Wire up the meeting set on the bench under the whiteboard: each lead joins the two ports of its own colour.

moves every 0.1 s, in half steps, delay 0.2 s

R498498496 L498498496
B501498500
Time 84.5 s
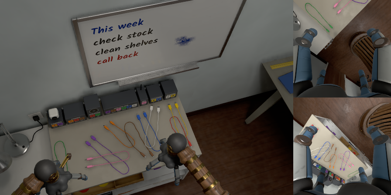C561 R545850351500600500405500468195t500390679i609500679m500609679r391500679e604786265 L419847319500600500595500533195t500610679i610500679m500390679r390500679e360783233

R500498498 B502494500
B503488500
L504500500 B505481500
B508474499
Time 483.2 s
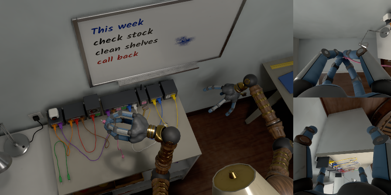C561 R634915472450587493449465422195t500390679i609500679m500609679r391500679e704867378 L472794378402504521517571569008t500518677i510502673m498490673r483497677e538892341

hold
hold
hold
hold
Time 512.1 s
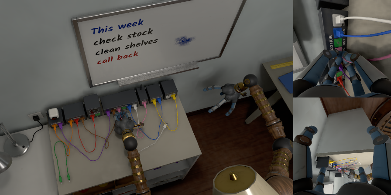C561 R634915472450586494449465422195t500390679i609500679m500609679r391500679e704867379 L476927449472545585577563492002t500510682i511502677m498489678r489502680e526919292

hold
hold
L497504508t500479488i483497490m502519489r523498485
L497502500t500480489i484497491m502518490r522498486
L498500499t500489492i491498494m502511493r513498490
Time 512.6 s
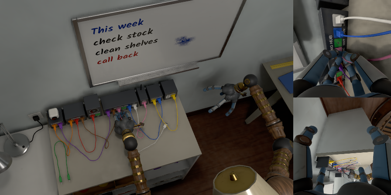C561 R634915472450587493449465422195t500390679i609500679m500609679r391500679e704867379 L476927448472545585577563492002t500510682i511502677m499488678r489501680e526919291

L498498499t500508498i505498499m501496498r497499496
L498496499t500515497i515498501m501487500r486499498
L500492497t500518499i517498503m501485502r484499500
L502486494t500513500i514499503m501487503
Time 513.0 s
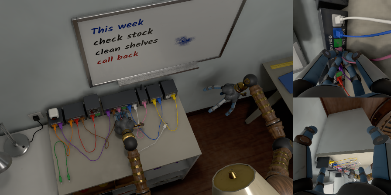C561 R634915472450587493449465422195t500390679i609500679m500609679r391500679e704867379 L476928449473545585577563491011t500515679i515500676m499485676r486501677e526919291

L501482491t500505500i506500501m501494501r494500501
L502474487i501500500
L501468481500498500500
L493468471498488499500
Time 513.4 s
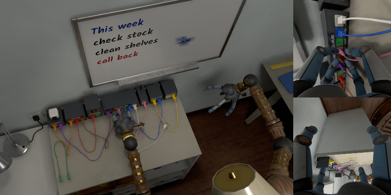C561 R634915472450587493449465422195t500390679i609500679m500609679r391500679e704867378 L477924447473545585577563491035t500528679i527500679m500473679r473500679e526919291

L485470462498476499500
L477476460497468500500
L470484459497464500500
L469488461498464499500
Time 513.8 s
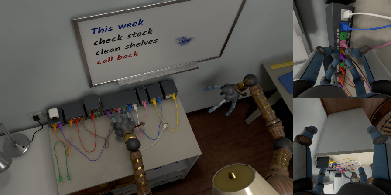C561 R634915472450586493449465422195t500390679i609500679m500609679r391500679e704867378 L473917438458547577578563505035t500527679i527500679m500473678r473500679e527920289

L469492461498462499500
L470492462498462499500
L469492461498462499500
L468492463498462499500
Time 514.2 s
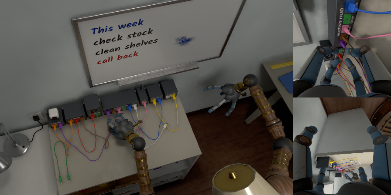C561 R634915472450587493449465422195t500390679i609500679m500609679r391500679e704867378 L465915429439548562575562525035t500527679i527500679m500473678r473500679e528919290

L469494464498462499500
L469496464497462498500
L466496464497462498500
L466494464498462499500
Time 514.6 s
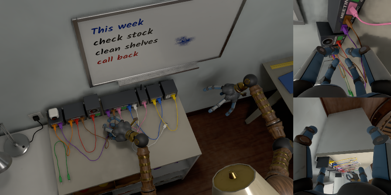C561 R634915472450587493449465422195t500390679i609500679m500609679r391500679e704867378 L458914421425550542566561544035t500527679i527500679m500473678r473500679e529918295

L468496465498462499500
L468496465498462499500
L466498464500462497500
L466498464498462496500
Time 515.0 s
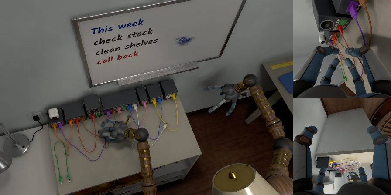C561 R634915472450587493449465422195t500390679i609500679m500609679r391500679e704867378 L451913413416551519551561561035t500527679i527500679m500473678r473500679e529916303

L466498464498462496500
L465498466500464497500
L465498466500464497500
L466498464500462497500
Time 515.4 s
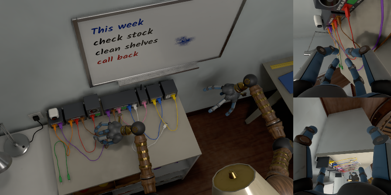C561 R634915472450587493449465422195t500390679i609500679m500609679r391500679e704867378 L443913404416553495534560572035t500527679i527500679m500473678r473500679e528912312

L466498464500462497500
L465498466501464498500
L465498466501464498500
L466500464501464498500
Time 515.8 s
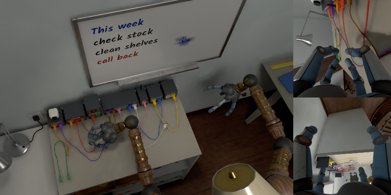C561 R634915472450587493449465422195t500390679i609500679m500609679r391500679e704867378 L437913397420555474515560579035t500527679i527500679m500473678r473500679e526907321

L465500463501464498500
L464500465501464498500e481466545
L462500464502464497500e487460550
L465502463502464497500e492458553
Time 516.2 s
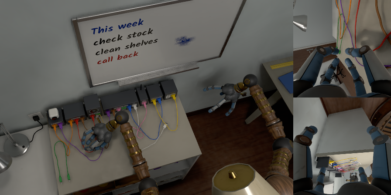C561 R634915472450587493449465422195t500390679i609500679m500609679r391500679e704867378 L429913389431556453493559580035t500527679i527500679m500473678r473500679e521901330

L466502464501464498500e493454556
L465502463501466498500e490448556
L465502463501466498500e484444555
L465504463503464500500e475442553
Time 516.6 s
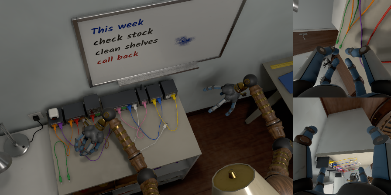C561 R634915472450587493449465422195t500390679i609500679m500609679r391500679e704867378 L421914379450558435469559575035t500527679i527500679m500473678r473500679e520891341

L463504462503464500500e467440550
L463504462503466500500e459436545
L463506462503466500500e449434538
L464508460503464500500e438436530
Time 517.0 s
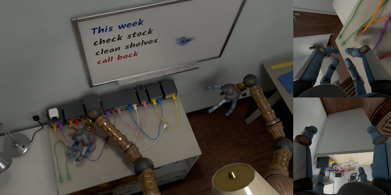C561 R634915472450587493449465422195t500390679i609500679m500609679r391500679e704867378 L414916371471559425450558564035t500527679i527500679m500473678r473500679e513878352

L463510459503464500500
L463514459504466501500
L465518456504468501500
L473522462503474500500
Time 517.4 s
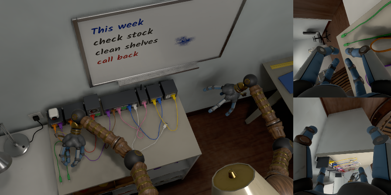C561 R634915472450587493449465422195t500390679i609500679m500609679r391500679e704867378 L408918363490560421435557551035t500527679i527500679m500473678r473500679e498867355

L482520470503480500500
L489514480503488500500
L495506489
hold
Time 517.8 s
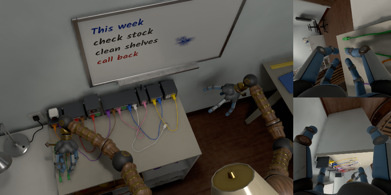C561 R634915472450587493449465422195t500390679i609500679m500609679r391500679e704867378 L403923357503561421428556541035t500527679i527500679m500473678r473500679e486864352

hold
hold
hold
hold
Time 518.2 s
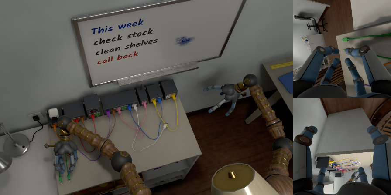C561 R634915472450587493449465422195t500390679i609500679m500609679r391500679e704867378 L403923357503561421428556541035t500527679i527500679m500473678r473500679e486864352

L502500497
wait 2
L500500497
hold
L500500493
L502512477
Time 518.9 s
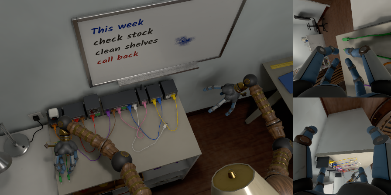C561 R634915472450587493449465422195t500390679i609500679m500609679r391500679e704867378 L403923357503561421428556541035t500527679i527500679m500473678r473500679e486864352

L503524461
L503530461500502500500
L502528470
L503524482
